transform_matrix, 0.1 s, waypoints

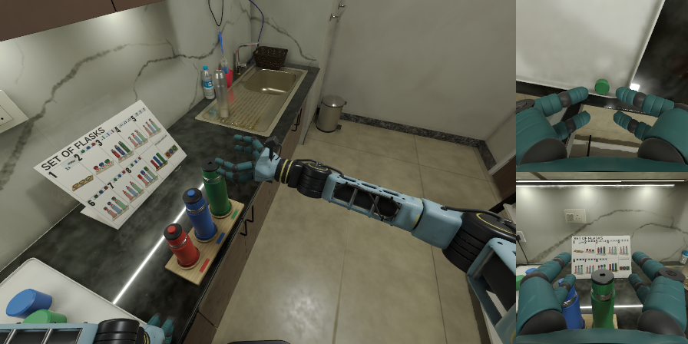R 538 60 1174, 42 91 0, 91 -42 0, 82, tips 19 -49 131, 19 49 131, -19 48 131, -19 -49 131. L 162 242 867, 0 0 -100, 98 -21 0, 30, tips 19 23 109, 19 -23 109, -19 -23 109, -19 23 109. Base. Camera 132 -1 1546, 68 -2 -74, -3 -100 0
right matrix: 0.000 0.907 0.421 0.538 -0.002 -0.421 0.907 0.060 1.000 0.000 0.002 1.174; gripper: 0.082; thumb: 0.019 -0.049 0.131; index: 0.019 0.049 0.131; middle: -0.019 0.048 0.131; ring: -0.019 -0.049 0.131
left matrix: 0.208 0.978 -0.001 0.162 0.978 -0.208 -0.001 0.242 -0.001 0.000 -1.000 0.867; gripper: 0.030; thumb: 0.019 0.023 0.109; index: 0.019 -0.023 0.109; middle: -0.019 -0.023 0.109; ring: -0.019 0.023 0.109
base: 0.000 0.000 0.000

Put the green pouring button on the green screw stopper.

right matrix: -0.003 0.902 0.432 0.538 -0.001 -0.432 0.902 0.060 1.000 0.002 0.003 1.174; gripper: 0.083; thumb: 0.019 -0.050 0.131; index: 0.019 0.050 0.131; middle: -0.019 0.049 0.131
left matrix: 0.208 0.978 0.000 0.162 0.978 -0.208 -0.002 0.242 -0.002 0.000 -1.000 0.850; index: 0.019 -0.024 0.110; middle: -0.019 -0.022 0.109
